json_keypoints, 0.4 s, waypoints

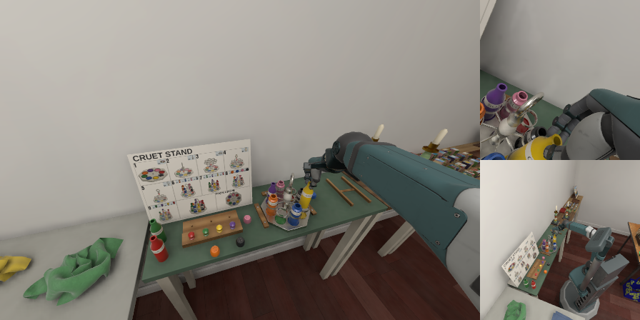R 514 188 185, 0 0 -100, 94 35 0, 10, tips 16 35 124, 25 59 125, 6 60 126. Base. Camera 19 214 570, 74 38 -55, 46 -89 0
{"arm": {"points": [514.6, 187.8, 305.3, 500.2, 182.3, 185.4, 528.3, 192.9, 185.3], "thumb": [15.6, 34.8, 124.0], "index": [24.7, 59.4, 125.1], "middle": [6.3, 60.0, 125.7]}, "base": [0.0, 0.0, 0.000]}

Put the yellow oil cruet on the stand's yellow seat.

{"arm": {"points": [515.1, 186.8, 301.7, 505.8, 183.2, 181.7, 524.5, 190.2, 181.7], "thumb": [17.2, 49.8, 118.7], "index": [22.3, 51.0, 122.4], "middle": [6.0, 51.6, 122.3]}, "base": [0.1, 0.0, 0.000]}
